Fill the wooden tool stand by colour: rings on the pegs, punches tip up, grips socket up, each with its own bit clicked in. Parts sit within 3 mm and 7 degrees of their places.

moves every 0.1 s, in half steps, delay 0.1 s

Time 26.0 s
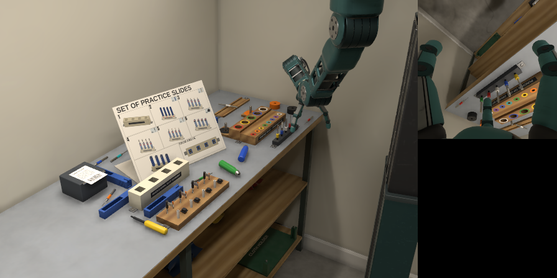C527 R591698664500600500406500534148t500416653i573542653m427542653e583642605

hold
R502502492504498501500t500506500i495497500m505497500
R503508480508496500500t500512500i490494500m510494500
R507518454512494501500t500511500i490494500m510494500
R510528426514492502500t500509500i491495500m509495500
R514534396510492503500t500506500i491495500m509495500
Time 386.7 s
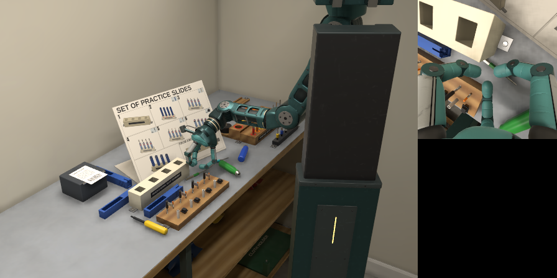C527 R480721618467589470566545560023t500480637i517510637m483510637e565664610

R498512499
R500512500
R500512500
R502512499
R501512498
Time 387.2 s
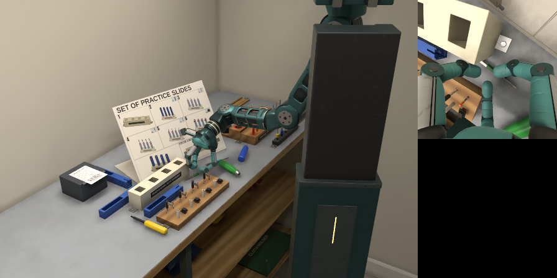C527 R480724618467589470566545560023t500480637i517510637m483510637e564664611

R500512500
R499512502
R499512502
R500512500
R500510500
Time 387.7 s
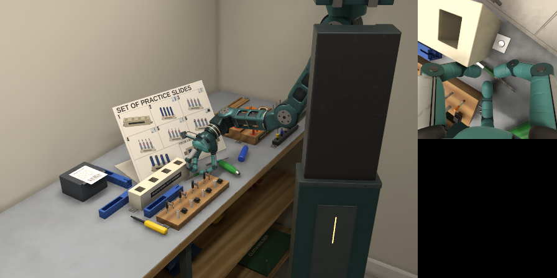C527 R480727618467589470566545560023t500480637i517510637m483510637e564663611

R500512500
R500512500
R501510498
hold
R500500500
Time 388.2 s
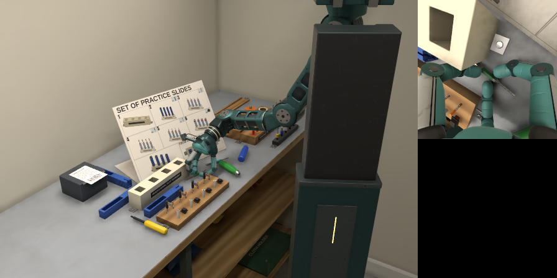C527 R480729618466589470566545560022t500480637i517510636m483510636e563663612

hold
hold
hold
hold
hold
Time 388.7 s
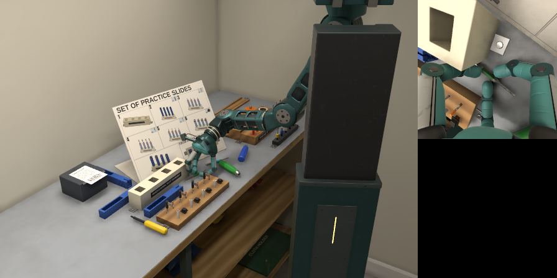C527 R480729618467589470566545560022t500480637i517510636m483510636e563663612

Rt500505500i496498500m503498500
Rm504498500
Rt500505500i496498500m504498500
Rt500504500i496498500m504498500
Rt500504500i496498500m504498500
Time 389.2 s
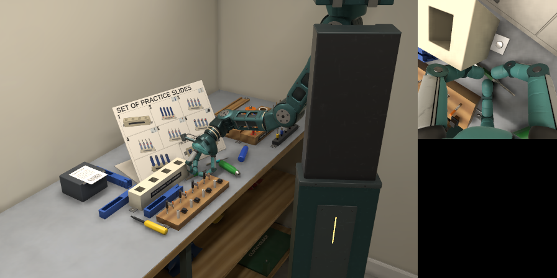C527 R480729618467589470566545560014t500485637i514508636m487508636e563663612

Rt500504500i496498500m504498500
Rt500504500i498499500m502499500
Rt500505500i500500499m500500499
Rt500505500i500500499m500500499
Rt500501500i498499499m502499499
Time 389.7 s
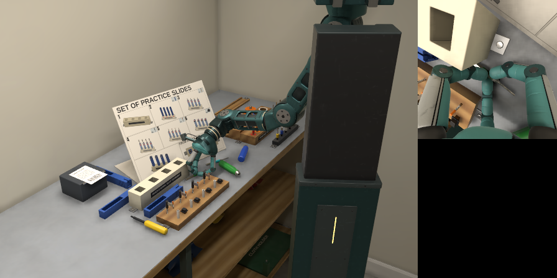C527 R480729618466589470566545560006t500492636i512507637m489507637e563663612

Rt500500498i495497497m505497497
Rt500502497i493496495m508496495
Rt500503497i491495494m509495494
hold
hold
hold
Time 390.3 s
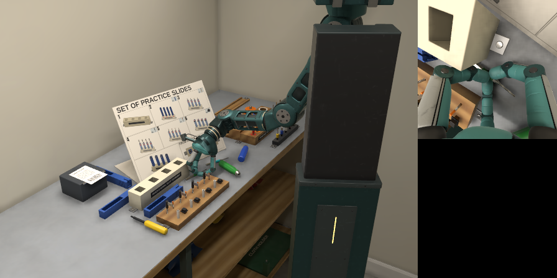C527 R480729618467589470566545560003t500495633i511506637m490506637e563663612

R501492498498502499500
R502482499
R502468499
R500456500
R500444500
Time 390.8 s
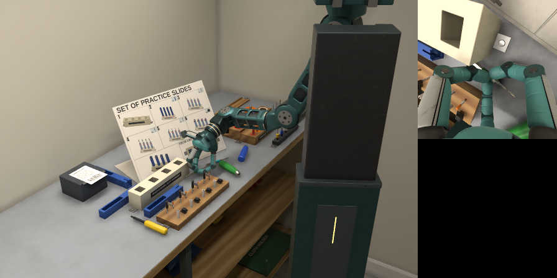C527 R480725618467589469567545559003t500495633i511506637m490506637e564664611

R501442498
R500460500
hold
hold
hold
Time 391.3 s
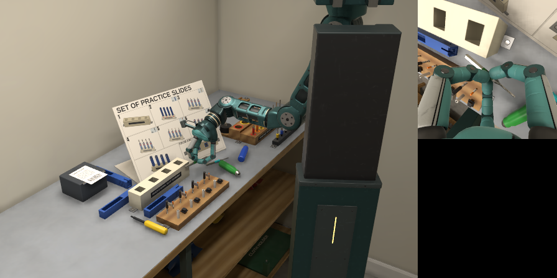C527 R481715618467589469567545559003t500495633i511506637m490506637e566665610

R500500500
hold
R501500498
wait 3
Rt500492506i495497496m505497496
Rt500501503
hold
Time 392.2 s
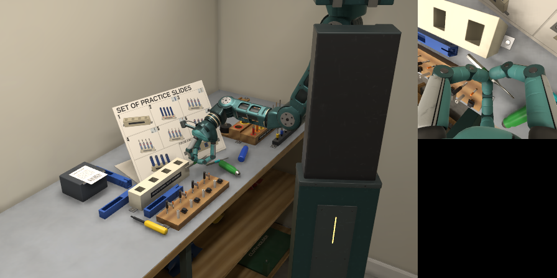C527 R480715618467589469567545559005t500491636i511506637m490506637e566665610

Rt500503502
Rt500503502
Rt500503502i497498498m503498498
Rt500503502
hold
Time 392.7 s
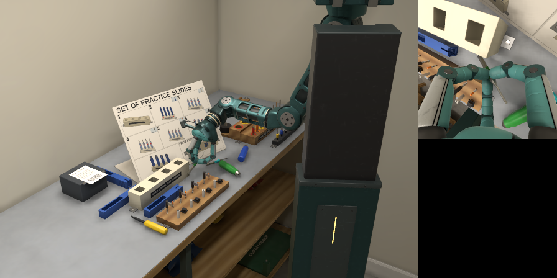C527 R480715618467589469567545559003t500495640i511506637m489506638e566665610

hold
R500482500t500506494i495497497m505497497
R500468500t500509491i492496494m508495494
R500474500t500510490i489494491m511494491
Rt500509492
